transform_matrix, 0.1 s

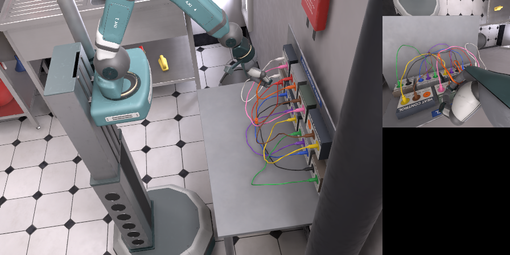R 557 -70 434, 68 -53 -51, -8 64 -76, 0, tips 17 42 107, 19 52 108, 6 45 62. Camera 326 -975 1359, -4 64 -76, 99 -9 -13
matrix: -0.728 -0.080 0.680 0.557 -0.561 0.640 -0.525 -0.070 -0.393 -0.764 -0.511 0.434; gripper: 0.000; thumb: 0.017 0.042 0.107; index: 0.019 0.052 0.108; middle: 0.006 0.045 0.062

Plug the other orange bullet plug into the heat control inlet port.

matrix: -0.709 -0.059 0.703 0.577 -0.565 0.643 -0.516 -0.065 -0.422 -0.763 -0.489 0.451; thumb: 0.018 0.047 0.104; index: 0.020 0.046 0.105; middle: 0.006 0.045 0.063
